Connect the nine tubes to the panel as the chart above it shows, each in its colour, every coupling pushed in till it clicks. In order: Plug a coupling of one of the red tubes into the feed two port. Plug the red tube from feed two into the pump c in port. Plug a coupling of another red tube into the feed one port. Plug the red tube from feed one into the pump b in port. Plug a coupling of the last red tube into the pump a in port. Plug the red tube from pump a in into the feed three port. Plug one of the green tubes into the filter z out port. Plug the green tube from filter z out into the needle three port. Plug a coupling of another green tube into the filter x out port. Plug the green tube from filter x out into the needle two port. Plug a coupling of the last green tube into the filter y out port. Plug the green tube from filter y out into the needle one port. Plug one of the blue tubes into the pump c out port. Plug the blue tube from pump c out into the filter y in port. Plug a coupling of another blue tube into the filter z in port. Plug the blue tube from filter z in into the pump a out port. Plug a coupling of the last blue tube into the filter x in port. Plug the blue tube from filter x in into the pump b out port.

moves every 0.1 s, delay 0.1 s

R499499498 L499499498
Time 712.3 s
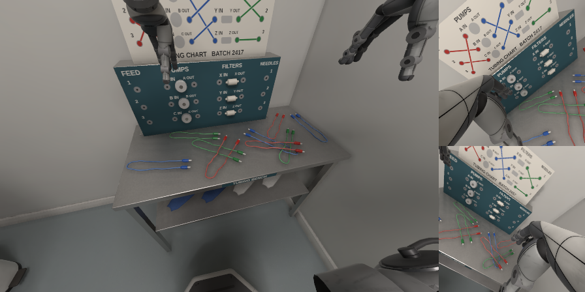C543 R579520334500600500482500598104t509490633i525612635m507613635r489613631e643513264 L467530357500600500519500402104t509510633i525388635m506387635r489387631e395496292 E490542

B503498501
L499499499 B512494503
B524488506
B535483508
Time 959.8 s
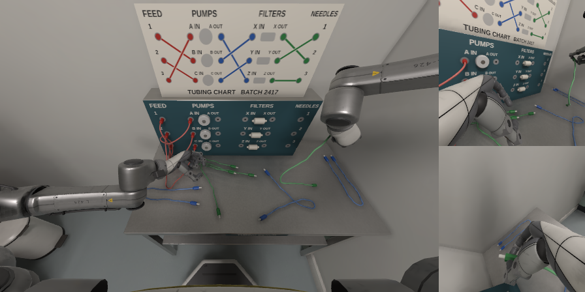C547 R608591357521554582567553448002t518538622i519563624m507548568r489546560e631503286 L482617330572569494476517404016t516472622i518426623m507453580r489457572e361582276 E500546

R473548502504475516500 L438469502497506504500
R474546502504476517500 L440470501496505505500
R477539502503479515500 L448473500496504505500
R481532502502483513500e506516501 L457478499496503504500e503438482
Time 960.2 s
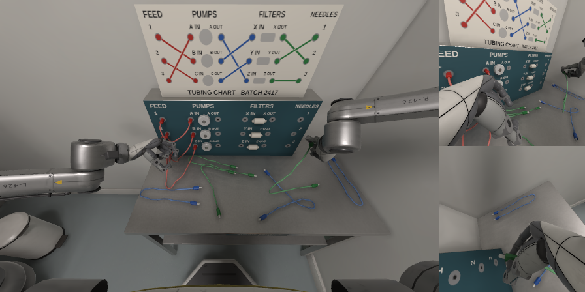C547 R595611359481549585567570474002t518538622i519563624m507548568r489546560e636513286 L456605331568572486468512406016t516472622i518426623m507453580r489457572e350547263 E500546

R483527503502485511500 L462481498496502504500e504456484
R479531507502485512500 L457482496495502506500e503468479
R471539513501484515500 L446478495493502508500
R465546518500484518500 L439477493490501511500
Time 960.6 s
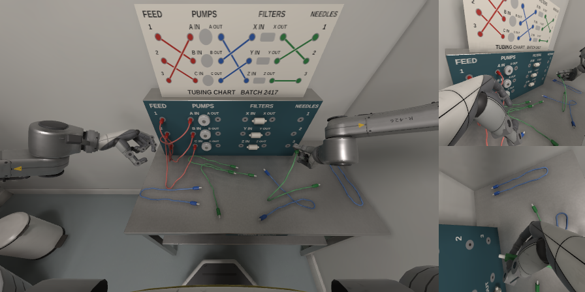C547 R585624361456542579557581489002t518538622i519563624m507548568r489546560e638520288 L438596329562576480465505406016t516472622i518426623m507453580r489457572e351526253 E500546

R462548521499484520500 L438477493488500512500
R464546523499485519500 L447481495489500510500
R468540524499487516500 L463486497492500507500
R477530526499490512500 L479491498495500505500
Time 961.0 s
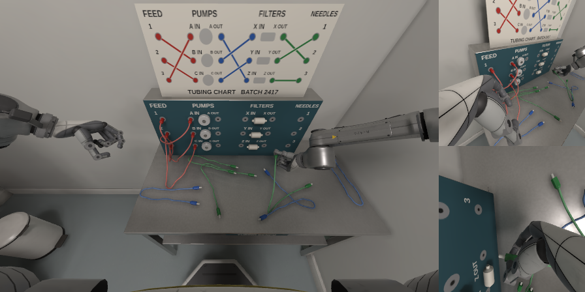C547 R568643370431527567535594498002t518538622i519563624m507548568r489546560e633536300 L415587326552580470466487407016t516472622i518426623m507453580r489457572e351522240 E500546

R487517528500494507500
R495505525500497503500 L498499499
R499500518
R500499510t504522491i505478487
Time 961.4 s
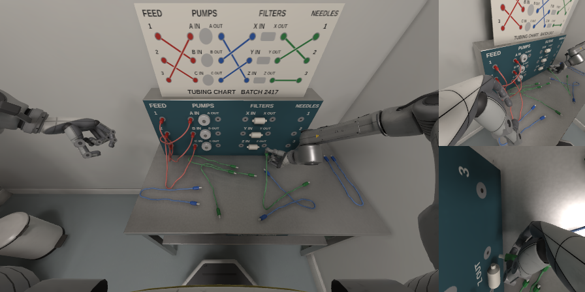C547 R562649380423521560526597499002t518538622i519563624m507548568r489546560e622542311 L411586326550581467467483407016t516472622i518426623m507453580r489457572e351522239 E500546

Rt503517494i503483491m500501499r500501499
R501499500t502511496i502488494
Rt503511497
Rt503511496
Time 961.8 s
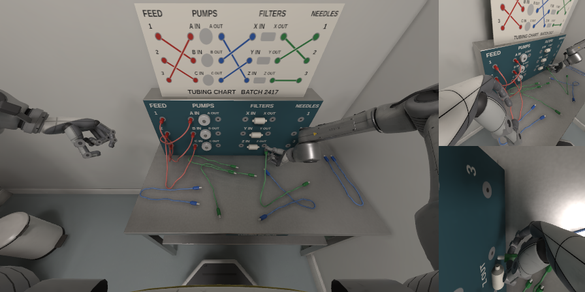C547 R562649382423521561526597499003t517537622i521563624m507549567r489547560e619541314 L411586326549581467467483407016t516472622i518426623m507453580r489457572e351522239 E500546

Rt503512496m500499501
L501499499
R502500499 L502499499
L503499499
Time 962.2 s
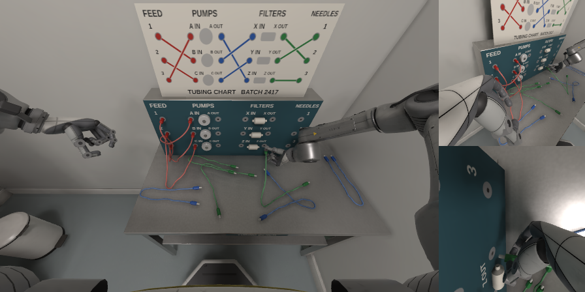C547 R562649382423521561526597499003t517537622i519563624m507548568r489547560e619541314 L411586326549581467467483407016t516472622i518426623m507453580r489457572e351522239 E500546

R502500499
hold
hold
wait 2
R499501502498499501500
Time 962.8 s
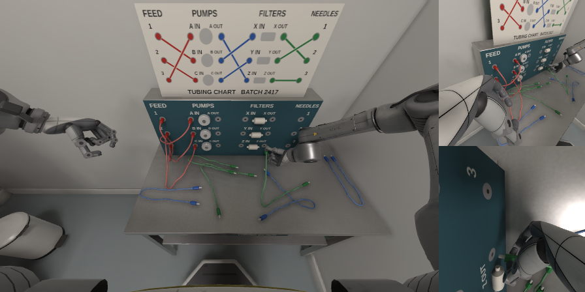C547 R563649382423521561526597499003t517537622i519563624m507548568r489547560e619541314 L412586326549581467467483407016t516472622i518426623m507453580r489457572e351522239 E500546

R499500505495498500500
R498499508493498500500t503514495i502487493r500499501
R499498510493498500500
R499499509t503516494i503485492
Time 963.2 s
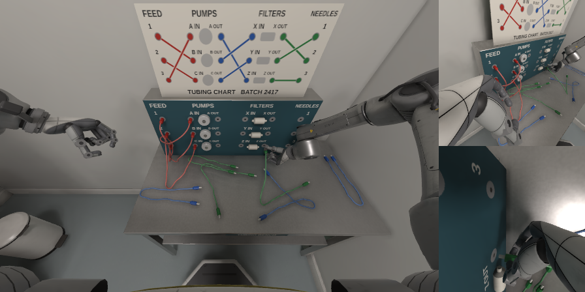C547 R562650384422524558526596494003t517537622i519563624m507548568r489547560e611537319 L411586326549581467467483407016t516472622i518426623m507453580r489457572e351522239 E500546

R501498507498499499500t503515495i503486493
R502499504t503512496i502488494r500500499 L502498498
R502499505t503512496
R501499507t503513495i502487493
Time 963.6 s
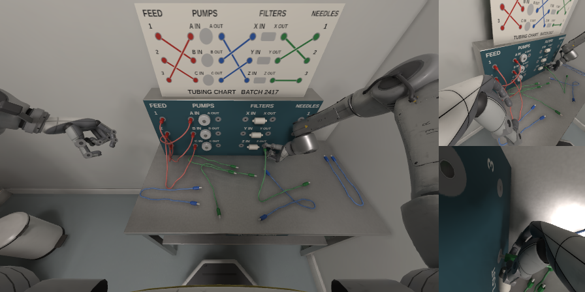C547 R562650387421527555526596490003t517537622i519563624m507548568r489546560e603534323 L412586326549581467467483407016t516472622i518426623m507453580r489457572e351522239 E500546

R501499510t503516494i503484492
R501499510t504518493i504482490r500500501
R501499510t504520492i504480489
R501500508t504523491i505478487
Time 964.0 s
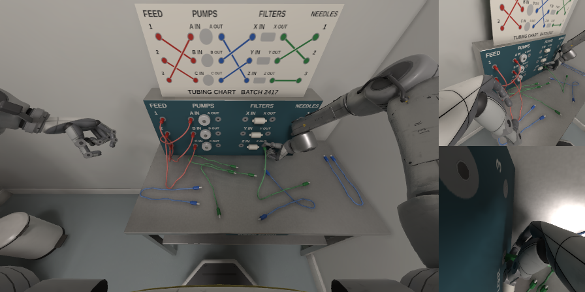C546 R562650390421527555526596490002t518537622i519563624m507548568r489546560e601535325 L412586326549581467467483407016t516472622i518426623m507453580r489457572e351522240 E500546

Rt504525489i505476485
R501499500t502525489
R501499495t502525489
R501500495t502524490
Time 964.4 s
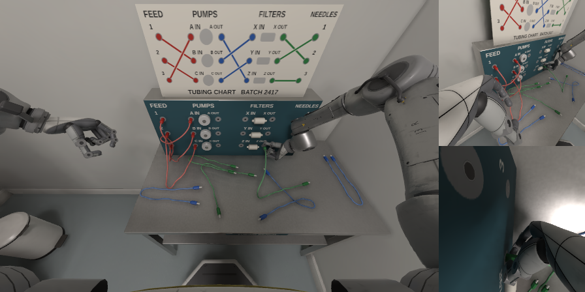C546 R562650391421527555526596490002t518538621i519563623m507548568r489546560e600535325 L412586326549581467467483407016t516472622i518426623m507453580r489457572e351522240 E500546

Rt502522491i504478487
Rt502524490i504477486
Rt503525489i505476485
Rt502519493i503481490
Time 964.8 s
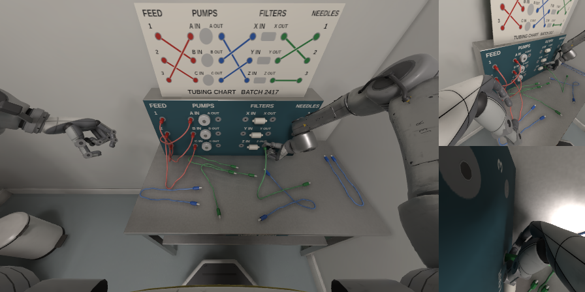C547 R562650390421527555526596490002t518538622i520563623m507548568r489546560e601534324 L412586326549581467467483407016t516472622i518426623m507453580r489457572e351522239 E500546

Rt501506498i501493497
Rt500499500i501500500
hold
R500499497t500500499i500500499
Rt500500499i500501499
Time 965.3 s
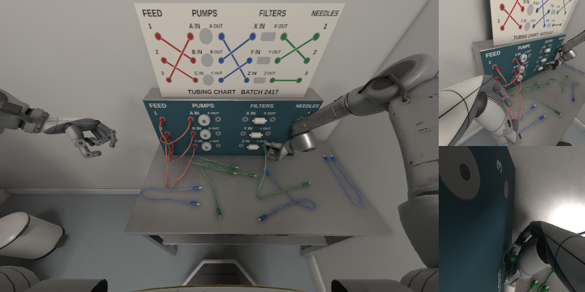C547 R562650390421527555526596490005t517535622i520564624m507548568r489546560e601534324 L412586326549581467467483407016t516472622i518426623m507453580r489457572e351522239 E500546

Rt500498499i500503499
Rt499493500i499508499m500499504r500499503
Rt499491501i498509500m500499506r500498506
Rt499495501i498506500m500500506r500497507
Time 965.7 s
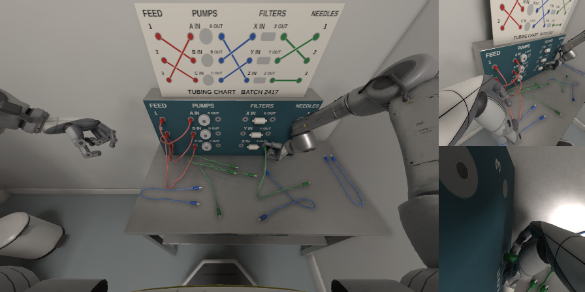C547 R562650389421527555526596490009t517533621i519568623m507548569r489546561e601534324 L412586326549581467467483407016t516472622i518426623m507453580r489457572e351522239 E500546

Rm500500507r500499506
R504499496m500500506r500500504
R507498492r500500503
R512495483m500500502
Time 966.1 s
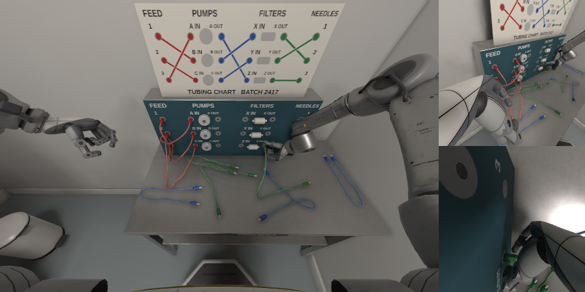C547 R563650389421527555526596490017t516527622i517574623m507547578r489544569e602534324 L412586326549581467467483407016t516472622i518426623m507453580r489457572e351522239 E500546

R517493475500502499500
R521493471500506495500
R523493471501512491500
R523494477501518486500
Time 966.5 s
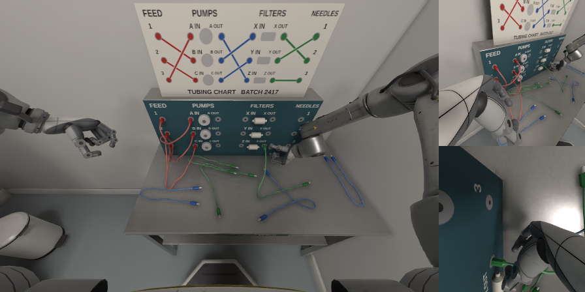C547 R569648380424530558529595489017t516528622i517574623m507547580r489543571e611530318 L412586326549580467467483407016t516472622i518426623m507453580r489457572e351522239 E500546

R524497483500523482500
R524499486498524481500
R525501486496525480500
R523501484495525480500e492508509
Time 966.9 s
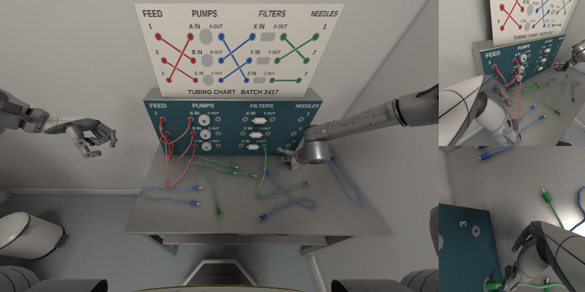C547 R582647373459546578548584476017t516528622i517574623m507547580r489543571e622531309 L411586326549581467467483407016t516472622i518426623m507453580r489457572e351522240 E500546

R521502481493525480500e488512513
R521503478490525480500e481511518
R519503476487524480500
R515502475485523481500
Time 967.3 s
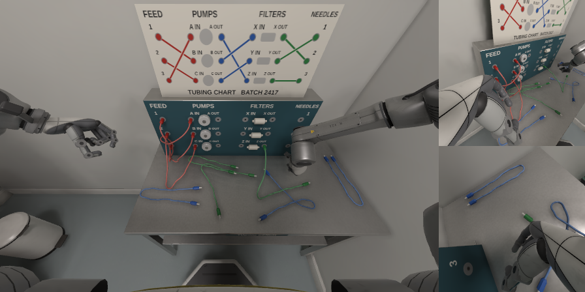C547 R592649366497560580556567452017t516528622i517574623m507547580r489543571e619534313 L412586326549581467467483407016t516472622i518426623m507453580r489457572e351522240 E500546

R512502473483523482500
R509503473482522483500
R506503474480521485500
R503504477479520486500
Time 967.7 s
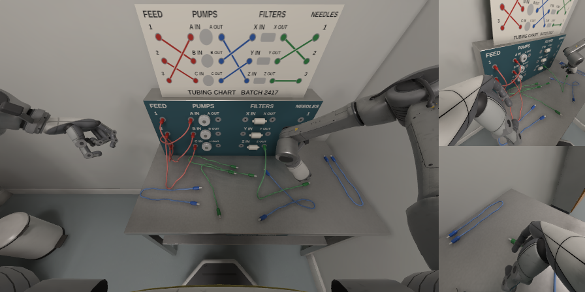C547 R600650354537572559550538422017t516528622i517574623m507547580r489543571e609538321 L412586326549581467467483407016t516472622i518426623m507453580r489457572e351522239 E500546

R501508480479518488500
R500516486484513491500
R500522491489509494500
R500521495495505497500
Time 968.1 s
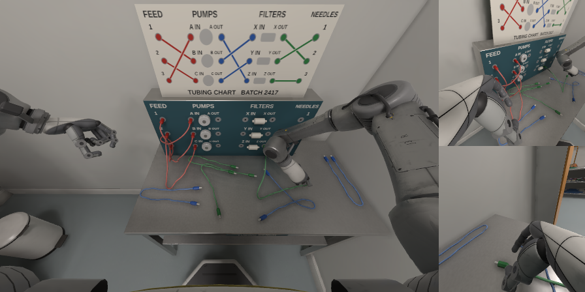C547 R601653344560576525533506406017t516528622i517574623m507547580r489543571e600550326 L412586326549581467467483407016t516472622i518426623m507453580r489457572e351522239 E500546

R500516498
R501509499500500500500
hold
hold
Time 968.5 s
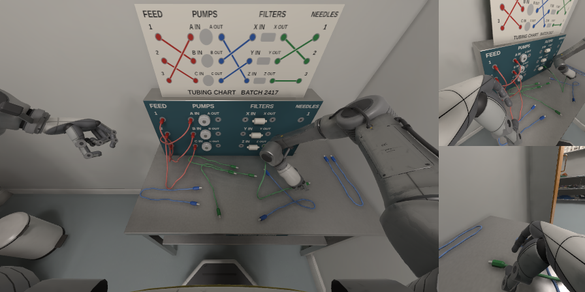C547 R601660343563575519528500404017t516528622i517574623m507547580r489543571e597558326 L412586326549581467467483407016t516472622i518426623m507453580r489457572e351522239 E500546

hold
hold
R508502501
R516505501
R523509502
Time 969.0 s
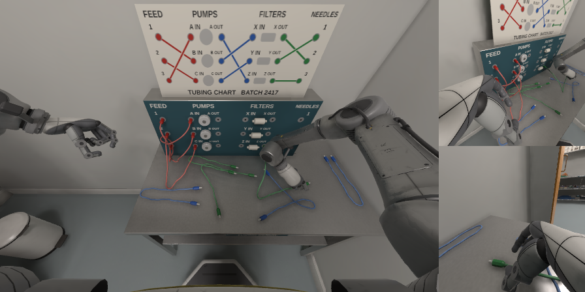C547 R603661343563575519529500404017t516528622i517574623m507547580r489543571e598558326 L412586326549581467467483407016t516472622i518426623m507453580r489457572e351522239 E500546

R526512502501499500500e512513493
R520517501e508519494
R511519500e502521496
R503516500e496516499
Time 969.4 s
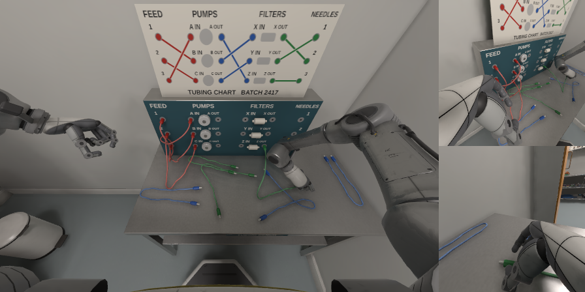C547 R611666344563575519529500404017t516528622i517574623m507547580r489543571e602562324 L412586326549581467467483407016t516472622i518426623m507453580r489457572e351522239 E500546

R501510499
R500505498500500500500
R501502498
hold
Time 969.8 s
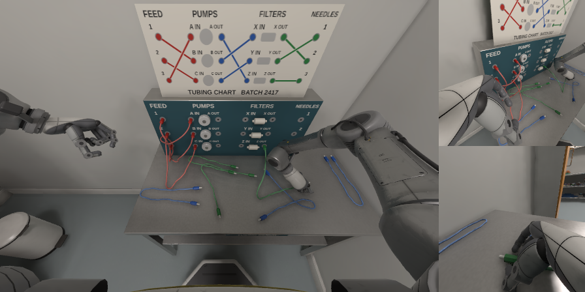C547 R612671345564575519529500404017t516528622i517574623m507547580r489543571e601567324 L412586326549581467467483407016t516472622i518426623m507453580r489457572e351522239 E500546

Rr500500501
Rt500501501i500499501
Rt500504501i500496501
hold
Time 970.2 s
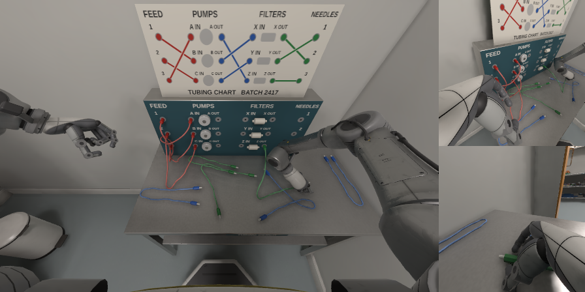C547 R612671345563575519529500404017t516528622i517574623m507547580r489543571e601567324 L412586326549581467467483407016t516472622i518426623m507453580r489457572e351522240 E500546

Rt501504500i501495500
Rt501505500i501495500
Ri501495500
Rt500504500i500495500
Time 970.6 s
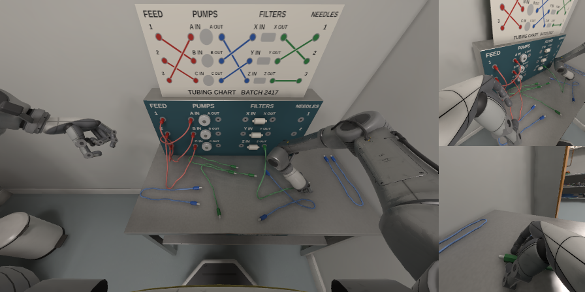C547 R612671345563575519529500404009t517533622i518568624m507547580r489543572e601567324 L412586326549581467467483407016t516472622i518426623m507453580r489457572e351522240 E500546

Rt500504500i500495500
Rt500499500i500498500
Rt501509498i502491496m500500499r500500498
Rt502519493i504482490m500500496r500500497
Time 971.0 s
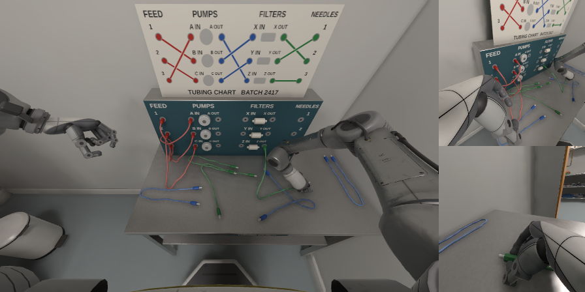C547 R612671345563575519529500404005t517535622i519564624m507547580r489543571e601567324 L412586326549581467467483407016t516472622i518426623m507453580r489457572e351522240 E500546

Rt503526489i505476485r500500497
Rt502525489m500500497r500500497
Rt503524490m500500497r500500497
Rt502524490m500500497r500500497
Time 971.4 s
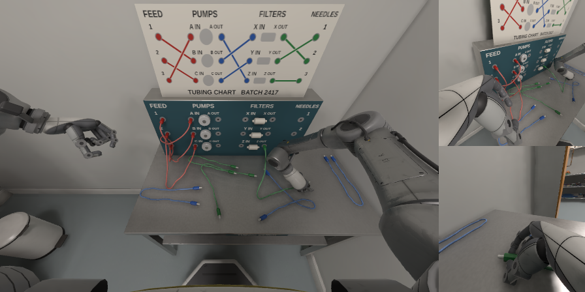C547 R612671345563575519529500404001t518538621i520562623m507547576r489544568e601567324 L412586326549581467467483407016t516472622i518426623m507453580r489457572e351522239 E500546

R500497499t503524490m500500497r500500497
R500492499t503524490m500500497r500501497
R501481499t502522491i504479488m500500497r500501497
R501471499500499500500t501517494i503484492m500500497r500501497
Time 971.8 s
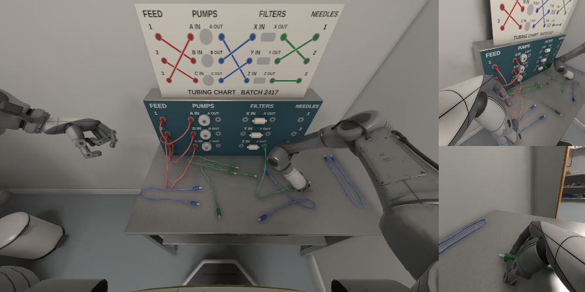C547 R612670345563575519529500404001t518537621i519562623m507547572r489544564e601566324 L412586326549581467467483407016t516472622i518426623m507453580r489457572e351522239 E500546

R499464498500493500500t501511497i502489495m500500497r500501497
R498464496501487500500t501513496i502487494m500501498
R495470496502479501500t501516494i503484491r500501499
R494477498503473502500t502519493i504482490r500501499
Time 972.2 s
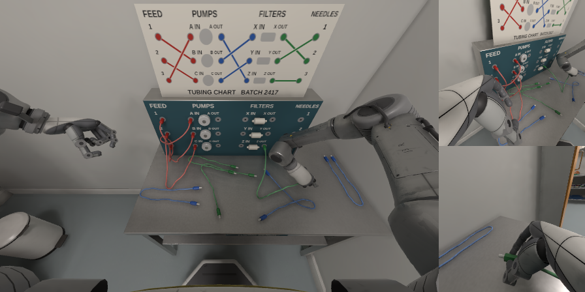C547 R611656344561575526539501408002t517537622i519563624m507548568r489545560e605553323 L412586326549580467467483407016t516472622i518426623m507453580r489457572e351522239 E500546

R494483501505469504500t502518493e513476492
R494487505507469507500t502519493e519481487
R495491509509470511500t501516494i503484491
R496493511510472514500t501515494i503485492m500501499
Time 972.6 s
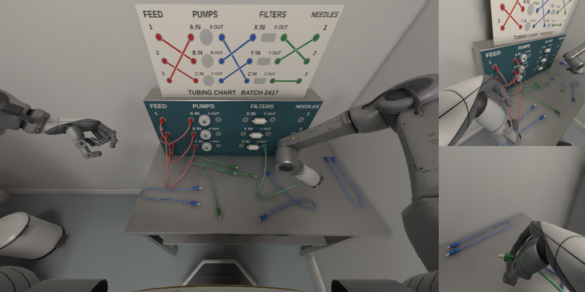C547 R607649346539575554573510433002t518537622i519563623m507548568r489546560e611541320 L412586326550580467467483407016t516472622i518426623m507453580r489457572e351522239 E500546

R497494512510474518500t501516494i503484491
R497496513510477522500t502519493i504482490e533479468
R498498514509479525500t502521491i504480488m500500501e535482463
R498499515507482528500t502524490i505477486r500500501e535489460
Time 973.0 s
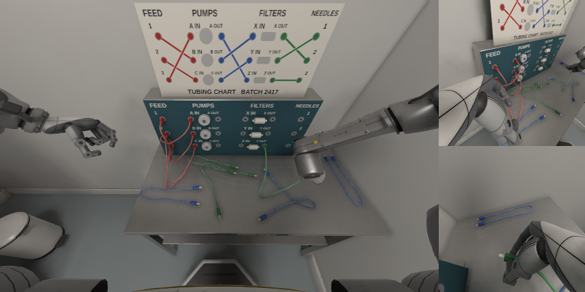C547 R603646353496570571586538467003t518537622i519563623m507549567r489546559e624532309 L411586326549581467467483407016t516472622i518426623m507453580r489457572e351522239 E500546

R500501515506484530500t502525489i505477485e532496461
R500502516505486531500t502524489e525500468
R501504516504488532500t502524489e513504484
R500505518504489533500t502524490
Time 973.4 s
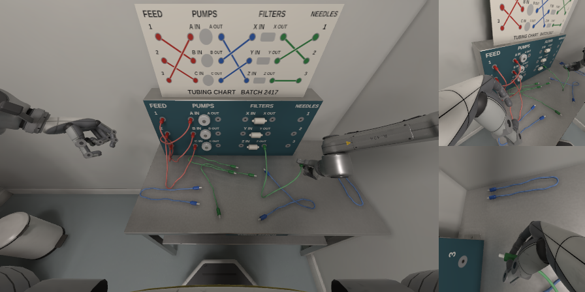C546 R600646360453553571568573490002t518538621i519563623m507549568r489546560e636530294 L411586326549581467467483407016t516472622i518426623m507453580r489457572e351522240 E500546

R500506520502491534500t502524490
R500508521501493534500t502524490
R499508522500494531500t502524490
R500508523500495525500t502524490
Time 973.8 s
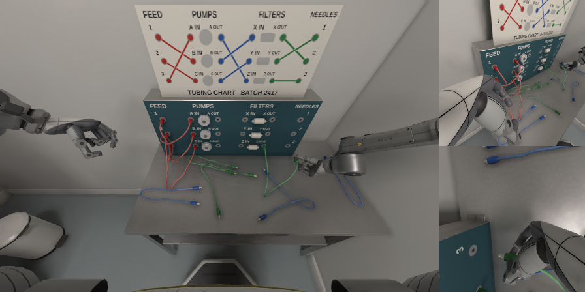C547 R597648368426521564527596499002t518538621i519563623m507549568r489546560e635536297 L411586326549581467467483407016t516472622i518426623m507453580r489457572e351522240 E500546

R500504526500497517500t502524490
R500502527501499509500t502524490
R500500522501500504500t502524490
R500499514t502524490
